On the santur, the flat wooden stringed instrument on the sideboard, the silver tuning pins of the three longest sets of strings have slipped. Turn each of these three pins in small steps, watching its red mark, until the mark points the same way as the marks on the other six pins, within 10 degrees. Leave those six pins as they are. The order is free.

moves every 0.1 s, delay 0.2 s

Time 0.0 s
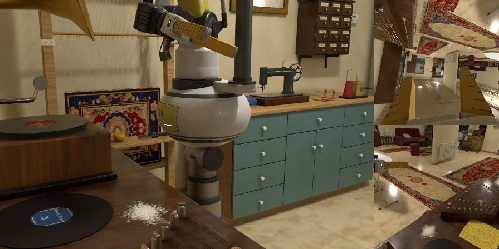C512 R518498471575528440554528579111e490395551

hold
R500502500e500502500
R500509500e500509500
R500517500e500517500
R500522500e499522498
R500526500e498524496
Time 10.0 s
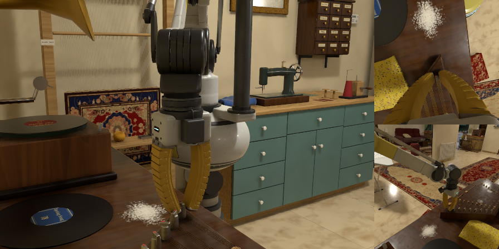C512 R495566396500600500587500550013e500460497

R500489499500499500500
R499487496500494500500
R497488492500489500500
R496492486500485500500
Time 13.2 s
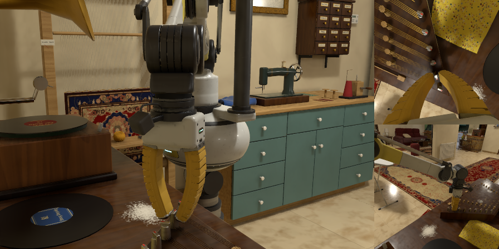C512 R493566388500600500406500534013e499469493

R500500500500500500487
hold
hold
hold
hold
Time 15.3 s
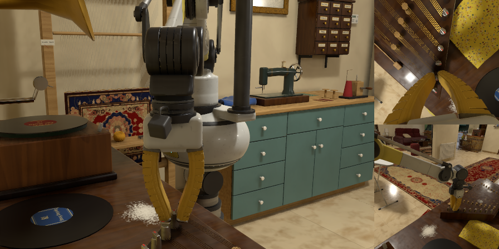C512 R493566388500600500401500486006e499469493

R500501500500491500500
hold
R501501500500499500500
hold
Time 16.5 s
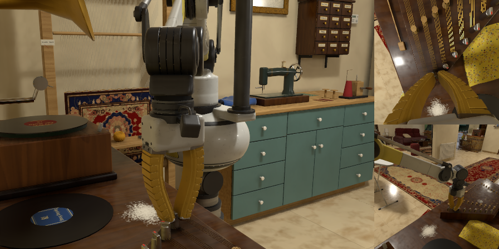C512 R493566388500600500415500447006e499469493

R501501500500500500510
R501501500500500500506
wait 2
R500500500
hold
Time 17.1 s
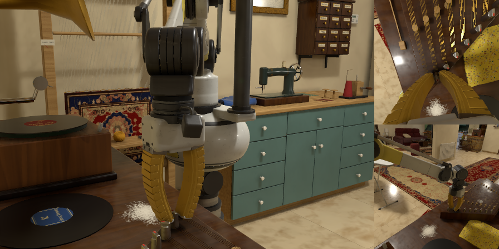C512 R493566388500600500415500447013e499469493

R500499500
R500494500
R500488500500499500500
R498487496500494500500
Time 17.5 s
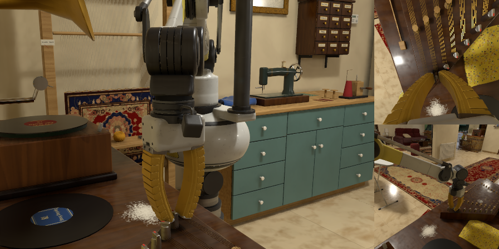C512 R493565388500600500415500447013e499468493

R497488491500489500500
R496493486500485500500
R495497483500482500500
R495499484500481500500
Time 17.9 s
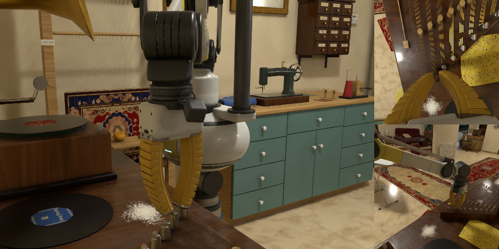C512 R492560384500600500424500435013e498471492

R496500489499480500500
R498500495499473500500
R499500498499467500500
R500501499499474500500
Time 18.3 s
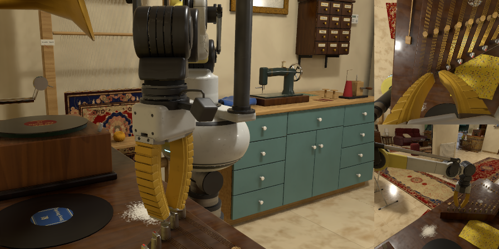C512 R490560379500600500451501413013e498480489

R500500500500485500500
hold
hold
hold
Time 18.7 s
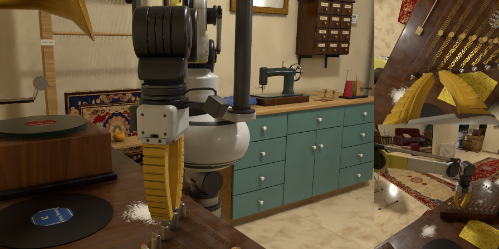C512 R490560379500600500476500403013e498480488

hold
R500506500
R500511500
R500512500
R500511500
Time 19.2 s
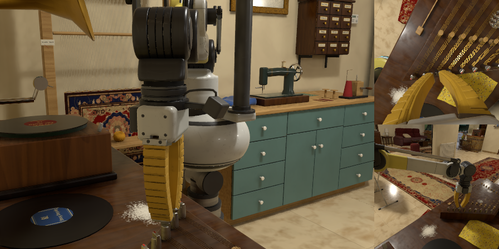C512 R490562379500600500476500403013e498481488

R500509500
R500506500
R500503500
hold
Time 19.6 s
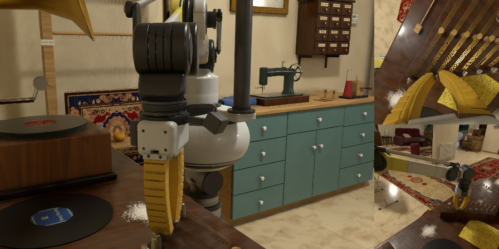C512 R490566379500600500476500403013e498483488

R500500500500500500487
hold
hold
hold
hold
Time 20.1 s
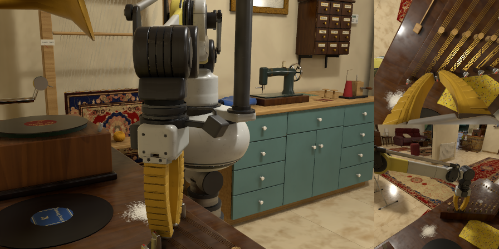C512 R490566379500600500476500403013e498483488

hold
hold
hold
R500501500500508500500
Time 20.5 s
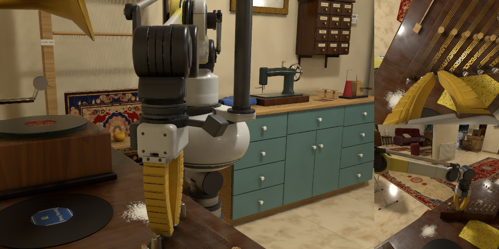C512 R490566379500600500476500403006e498483488

R500501500500515500500
R500501500500516500500
R500501500500515500500
R500501500500509500500
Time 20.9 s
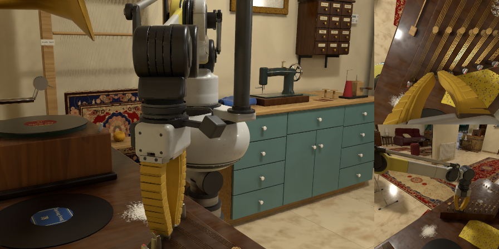C512 R490566379500600500460500409006e498483488

R500501500500504500500
hold
hold
R500501500500509500500
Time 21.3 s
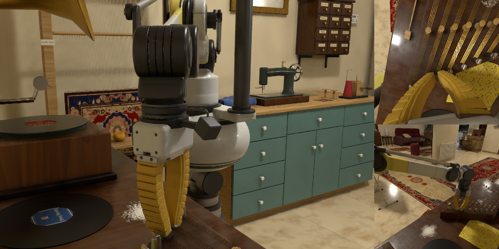C512 R490566379500600500452500412006e498483488

R500501500500517500500
R500501500500517500500
R500501500500514500500
R500501500500508500500
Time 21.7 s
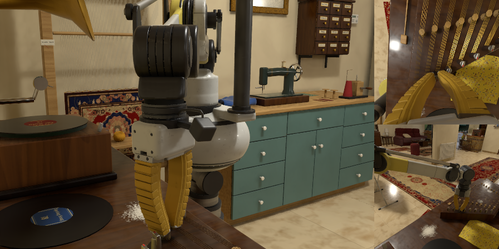C512 R490566379500600500436500423006e498483488

hold
hold
R500501500500509500500
R500501500500518500500
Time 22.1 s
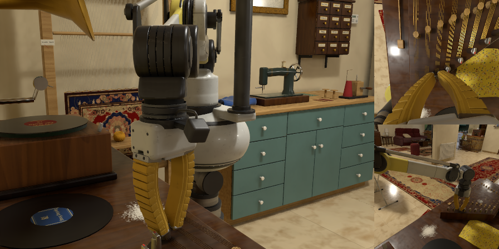C512 R490566379500600500431500428006e498483488

R500501500500518500500
R500501500500514500500
R500501500500508500500
hold
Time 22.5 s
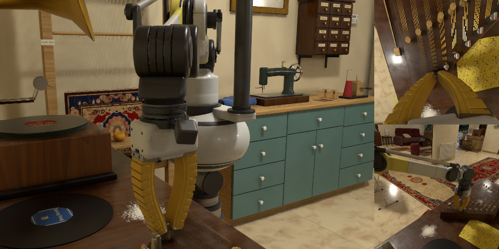C512 R490566379500600500414500448006e498483488

hold
R500501500500500500510
R500501500500500500506
hold
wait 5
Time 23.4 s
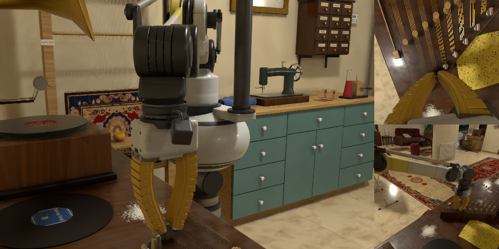C512 R490566379500600500414500449007e498483488

R500499500
R500493500
R500486500
R500480500496500500500
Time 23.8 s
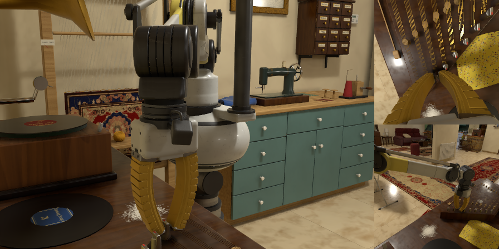C512 R490565379500600500414500449013e498482488

R500478500492500500540
R500476502487500501540
R501476504484500502540
R501477507483500501540
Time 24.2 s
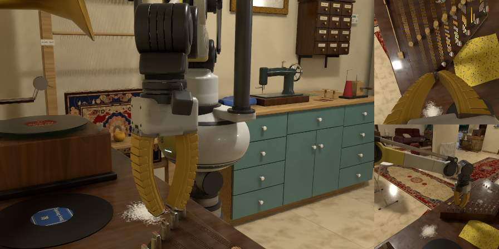C512 R490556379499599488414493449017e498466494

R501478507483500501540
R500481509483500501540
R501482510483500501540
R501482513483500501540
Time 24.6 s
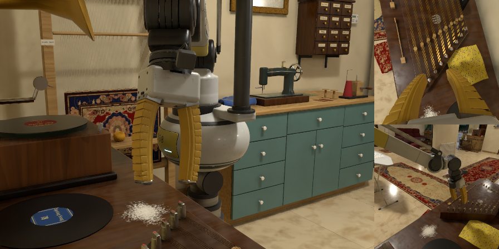C512 R490545383497592460414477454071e499446507

R501483514483500502527
R501485515483500502500
R501486516484500501500
R501487517484500501500
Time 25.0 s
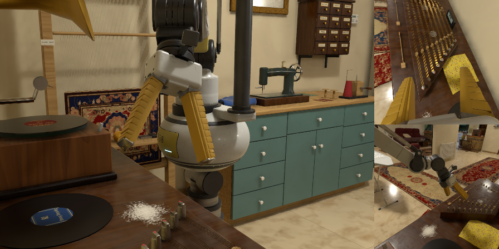C512 R491539388496580440415466460111e500433520

R502488518484500501500
R502491514488500501500
R500494509493500501500
R500497504496500500500
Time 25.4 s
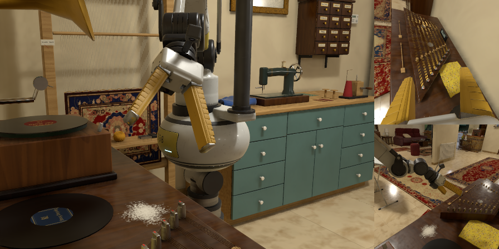C512 R491533396495564423415456469111e500428528

hold
hold
hold
hold
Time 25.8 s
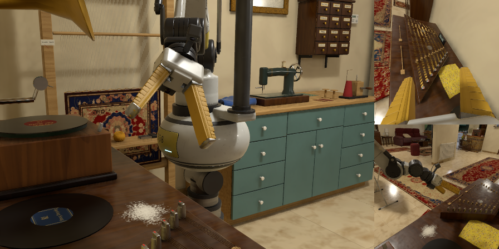C512 R491533397495561421415455471111e500427529

hold
hold
hold
hold
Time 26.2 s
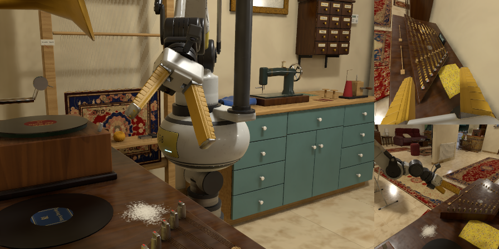C512 R491533397495561421415455471111e500427529

hold
hold
hold
hold
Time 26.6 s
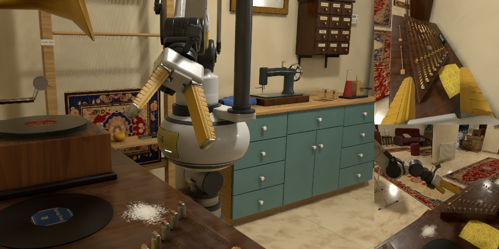C512 R491533397495561421415455471111e500427529

done
